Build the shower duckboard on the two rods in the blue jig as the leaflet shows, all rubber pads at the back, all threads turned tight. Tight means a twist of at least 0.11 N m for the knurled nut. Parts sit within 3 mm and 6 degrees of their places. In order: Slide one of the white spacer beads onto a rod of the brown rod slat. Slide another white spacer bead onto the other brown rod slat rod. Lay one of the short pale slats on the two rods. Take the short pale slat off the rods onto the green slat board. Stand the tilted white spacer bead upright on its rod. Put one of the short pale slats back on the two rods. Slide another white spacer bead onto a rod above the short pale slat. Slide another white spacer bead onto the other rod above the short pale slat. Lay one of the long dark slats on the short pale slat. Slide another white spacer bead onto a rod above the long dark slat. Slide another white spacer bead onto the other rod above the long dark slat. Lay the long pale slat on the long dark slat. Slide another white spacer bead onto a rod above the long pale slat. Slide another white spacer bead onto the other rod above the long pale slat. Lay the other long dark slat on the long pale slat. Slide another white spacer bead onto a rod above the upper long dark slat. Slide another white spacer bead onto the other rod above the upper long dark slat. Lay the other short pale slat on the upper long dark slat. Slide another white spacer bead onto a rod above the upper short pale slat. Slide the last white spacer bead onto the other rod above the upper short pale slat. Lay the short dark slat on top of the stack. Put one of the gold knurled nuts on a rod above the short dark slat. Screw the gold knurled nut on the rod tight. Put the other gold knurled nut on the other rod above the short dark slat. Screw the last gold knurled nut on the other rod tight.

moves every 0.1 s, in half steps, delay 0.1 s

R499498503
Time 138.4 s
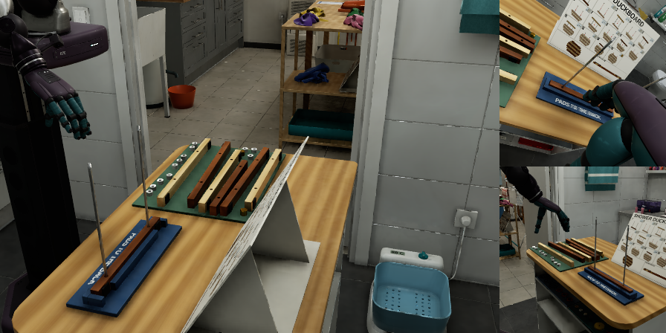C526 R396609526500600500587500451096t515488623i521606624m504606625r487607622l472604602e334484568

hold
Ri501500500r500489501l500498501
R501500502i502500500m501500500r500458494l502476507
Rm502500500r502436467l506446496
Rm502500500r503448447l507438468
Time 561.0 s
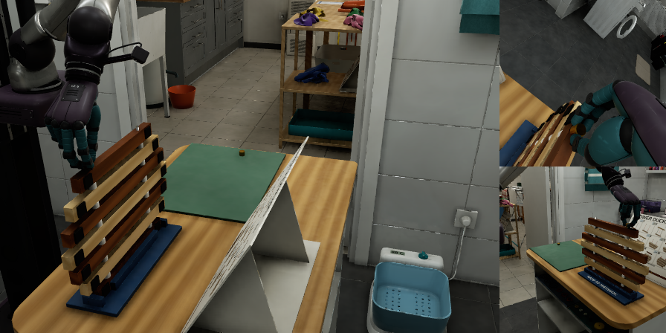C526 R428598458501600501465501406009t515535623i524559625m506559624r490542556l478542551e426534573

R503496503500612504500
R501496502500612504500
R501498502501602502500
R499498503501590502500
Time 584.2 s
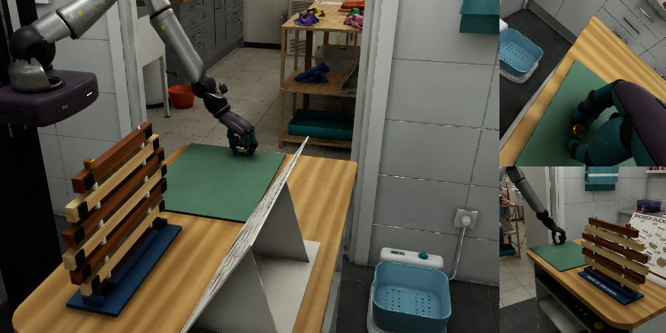C526 R495667618500600500596500472020t515529624i524565625m506564625r490540567l479539559e422541636

Ri500496500m500495500
Rt500503501i500496500m500495500
Rt500503501i500495500m500496500
Rt500503500
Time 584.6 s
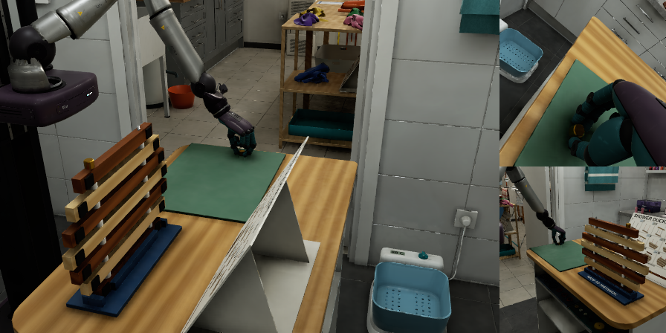C526 R495667618500600500596500472013t515531624i524561625m506558625r490540567l479539559e422541636

Rt500502500i500499500m500499500
Rt500507498i499498499m500497499r500500498
Rt501512496i499495498m500495497r500500497l500500498
Rt501515495i499493498m499494497l501500497
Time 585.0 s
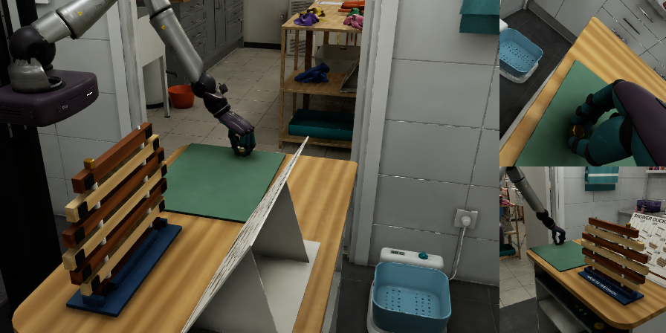C526 R495667618500600500596500472010t515533624i524559625m507557625r490540565l479539559e422541636

Rr500500497
Rt501514496i498492497m499493497r500500497l501501497
Rr500500497
Rr500500497l500500498
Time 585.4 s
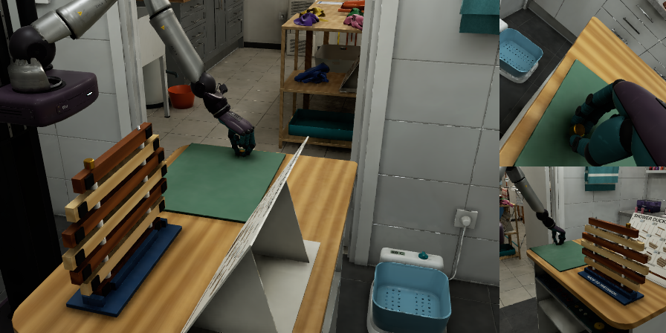C526 R495667618500600500596500472008t515534624i524559625m506556625r490540561l479540555e422541636

Rr500500497l500500498
hold
R497496499r500501497l500501498
R497486499
R497470499
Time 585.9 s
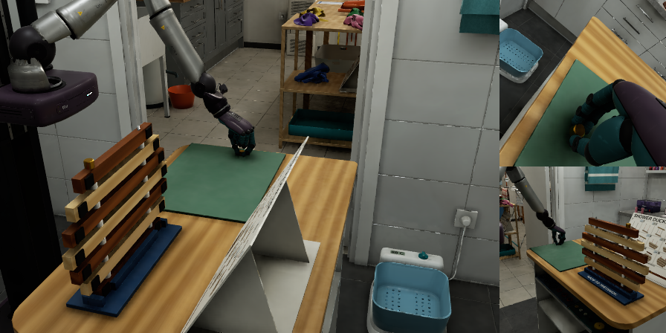C526 R495667618500600500596500472008t515534624i523559625m506556625r490540558l479540553e422540636

R499446498r500501499l500501499
R496426495500498500500
R488412479500494500500
R480408456501490502500m500494498r499501499l500501499
